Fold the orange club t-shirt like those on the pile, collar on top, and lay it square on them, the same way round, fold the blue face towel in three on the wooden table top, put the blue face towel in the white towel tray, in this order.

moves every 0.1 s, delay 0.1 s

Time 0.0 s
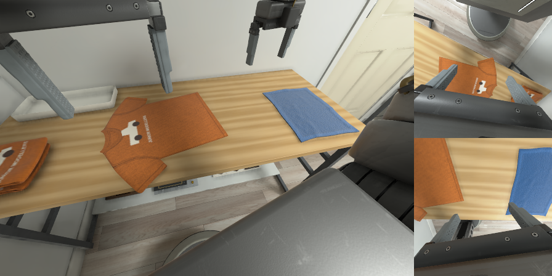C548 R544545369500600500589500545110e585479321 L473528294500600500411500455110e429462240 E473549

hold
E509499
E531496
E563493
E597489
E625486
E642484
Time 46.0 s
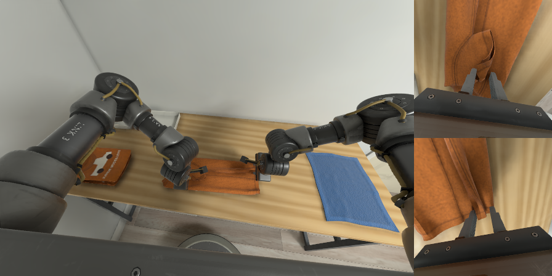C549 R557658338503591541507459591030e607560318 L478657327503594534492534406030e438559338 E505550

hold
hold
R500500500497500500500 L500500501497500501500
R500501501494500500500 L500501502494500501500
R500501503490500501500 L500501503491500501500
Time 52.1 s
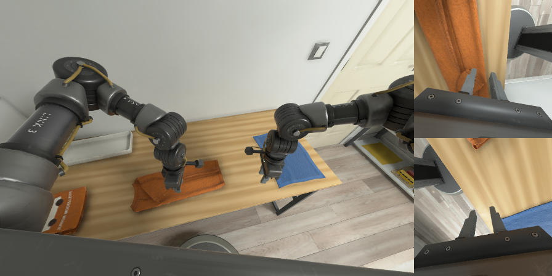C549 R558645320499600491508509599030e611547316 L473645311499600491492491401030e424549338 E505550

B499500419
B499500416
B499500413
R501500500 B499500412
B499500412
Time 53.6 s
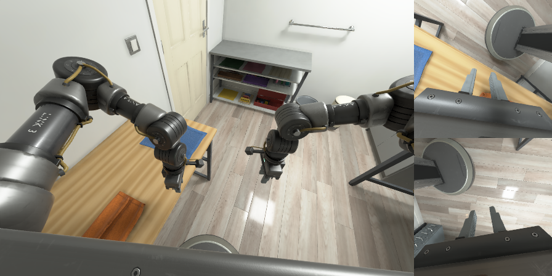C549 R558645320499600491508509599030e611547316 L473645311499600491492491401030e423549338 E505550

B499499437
B499499442
B499499447
B499499454
R499500500 L499500500 B500499459
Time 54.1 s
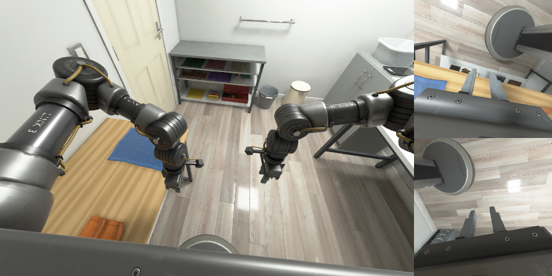C549 R558645320499600491508509599030e611547316 L473645311499600491492491401030e423549338 E505550

B500499465
B499499473
B499499480
R499499500 L499500499 B499499485
R498499500 L499500499 B500499491
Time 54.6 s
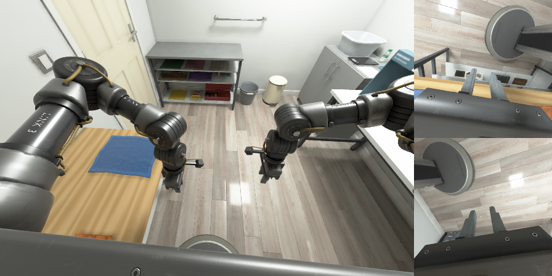C549 R558645320499600491508509599030e611548316 L473645311499600491492491401030e423549338 E505550

B496499497
B486499500
B471499499
B457500492
B447500488
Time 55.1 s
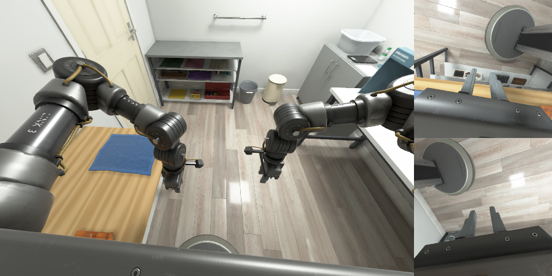C550 R557646319499600490508510599030e610547314 L472646310499600490492490401030e423549335 E505550

R502498495 B441501489
B439501489
B444501490
B451502492
B463502493
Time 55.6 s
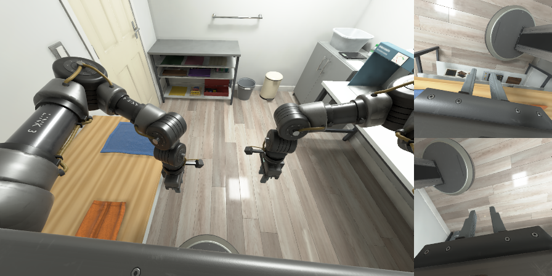C549 R557645321499600491508509599030e610548317 L473645311499600491492491401030e423549338 E505550

B478502495
B492502499
B500502507
B501502519
B500502532
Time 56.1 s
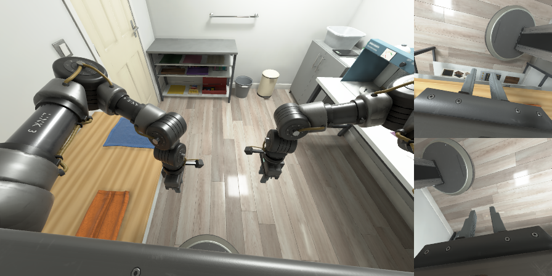C549 R557645321499600491508509599030e610548317 L472645311499600491492491401030e423549338 E505550

L497499498 B500502541
R498498498 B500502550
R499500500500499500500 B500502557
R499501502 L500501501 B500502564
B500502570
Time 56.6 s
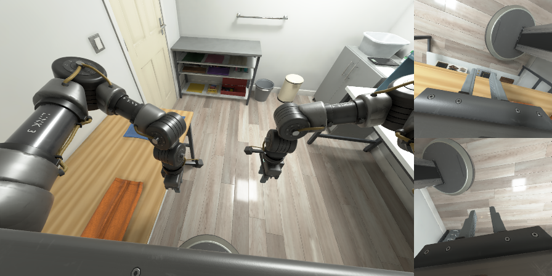C549 R557645321499600491508509599030e611548317 L472645311499600491492491401030e423549338 E505550

B500502576
B500502580
B500502582
B500502583
L500500500 B500502584
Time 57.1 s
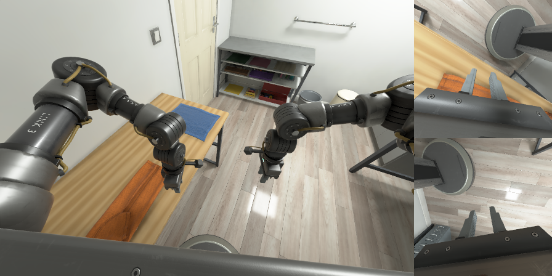C549 R557645321499600491507509599030e611548317 L472645311499600491492491401030e423549338 E505550

B499502582
B499502579
B499502575
B499502569
B499502563
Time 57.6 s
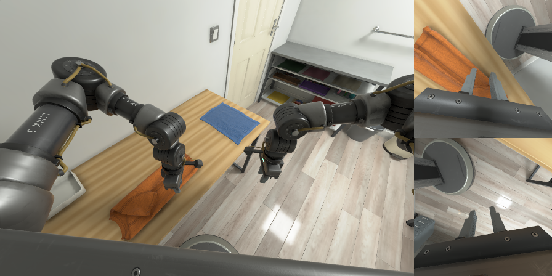C549 R557645321499600491507509599030e611548317 L472645311499600491492491401030e423549338 E505550

B499502556
B499502546
L501499500 B499502537
R501500499 B499502527
B499502516
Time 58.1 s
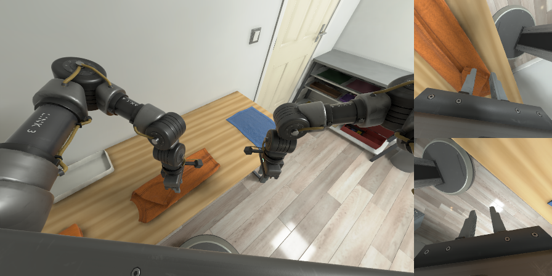C549 R557645321499600491507509599030e611548317 L472645311499600491492491401030e423549338 E505550

R502500499 L502500500
hold
hold
hold
hold
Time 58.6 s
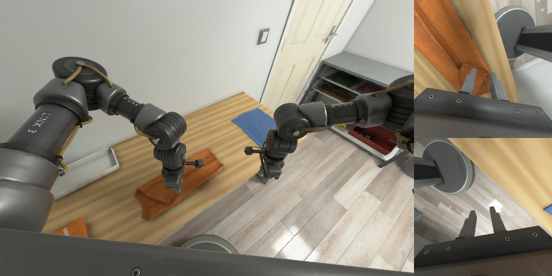C549 R557645320499600491507509599030e611548316 L473645311499600491492491401030e423549338 E505550

R497500502501501500522 L500500504500497500522 B500500500
R494500504501503500500 L500500509500493500500
R490500506502504501500 L500500515500488500500
R488501508502505501500 L499500518501485500500
R486501508503506501500 L500500520501483501500
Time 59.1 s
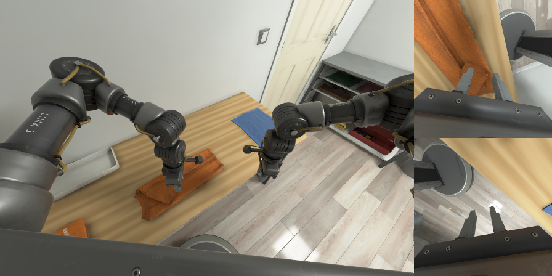C549 R555645322498600492511508599030e609548317 L473645314500600491500491400051e421549337 E505550

R485501509503507501500 L501501521501482501500
R485501510503507502500 L501502523500482501500
R485502510503507502500 L501502523501481500500
R485502510503507501500 L501502522501481500500
R486502510503507501500 L502502521501481501500
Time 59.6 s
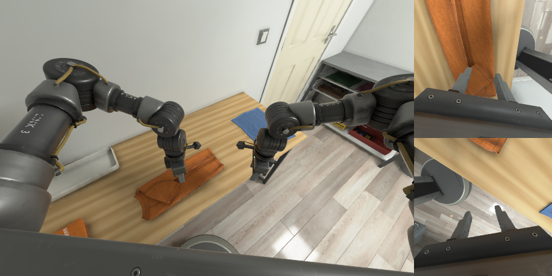C549 R548646326495600497522504598052e605550319 L473646325501600492531492405052e418550337 E505550

R486502509503507501500 L502502521500481501500
R486503509503507502500 L503503521501481501500
R486503509503507501500 L504503520501481501500
R487503509503507501500 L505503519501482500500
R487502508503507501500 L506503519501482500500
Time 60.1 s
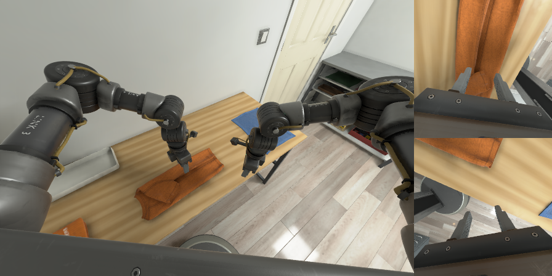C549 R541647331493600503533499594052e600552321 L474647335502600493560493421052e418551337 E505550

R487503508503507502500 L506503518501481501500e508501502
R487503508503507502500e491502503 L507503517501481501500
R488503508503507501500 L508503516501481501500
R488502509503507501500 L510503516500481500500
R488505507502507502500 L510505514500481500500
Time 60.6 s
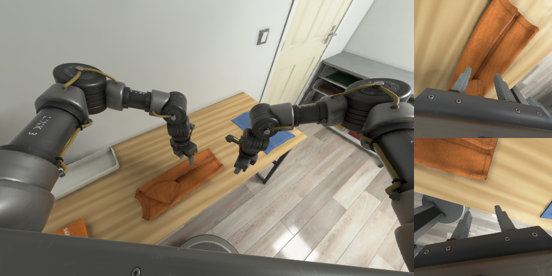C549 R534650335492599509545496589052e595554323 L477650344503600495583495444052e422553337 E505550

R488504508502507502500 L510503515500481501500
R488505507501507502500 L511504513499482501500
R489505507501507502500 L511505513499482501500
R489505507501507503500 L510506513499482501500
R488506507501507503500 L511506514499481501500
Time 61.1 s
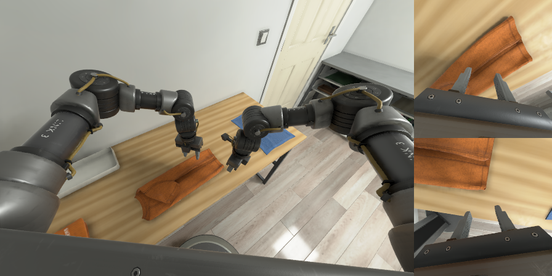C549 R529652339490599512556495583052e590558324 L482652351503600495596496474052e428557338 E505550

R489507507501507502500 L511507514499481500500
R489507507501507502500 L511507513499481500500
R489507507501507502500 L511507513499481501500
R489508506501507503500 L511507513499482501500
R490508506501507503500 L511509513499481501500
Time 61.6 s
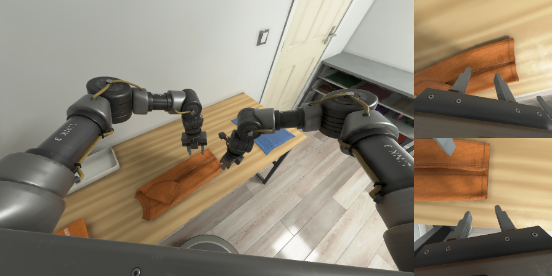C549 R523656343488598515565496575052e587562325 L488656358504600493600496506052e436562338 E505550

R491508506501507503500 L511509514500481501500
R490509506501507502500 L512509514500481501500
R490510506501507502500 L512509513499481501500
R490509506501507502500 L512509512499482500500
R492508505501506502500e493506501 L511508512499484500500
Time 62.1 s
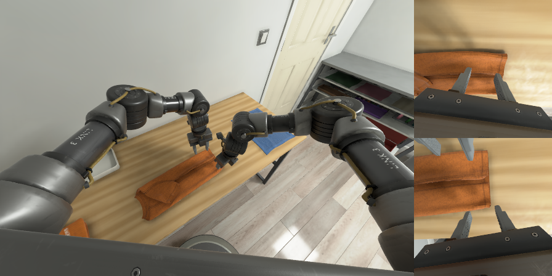C549 R518660346486597518574498567052e583567325 L494660365504600493592499538052e446567337 E505550

R493508504501506502500 L510508511500485501500
R494506504501504502500 L508505508500489501500
R496504502501503501500 L505503505500492500500
R498502501 L502502502500496500500
R499500500
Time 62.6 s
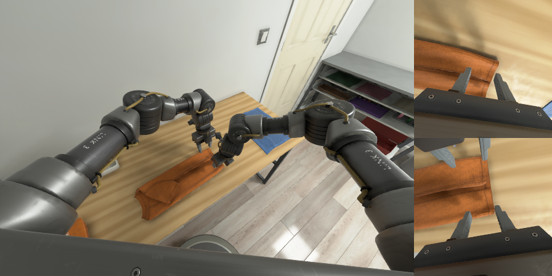C549 R514663348485597521580500560052e580569325 L498662369505600493581500558052e454570335 E505550

hold
hold
hold
R499502500499500500500 L500502500
R498505501498500499500 L500505500
R498508501498500499500 L500509499
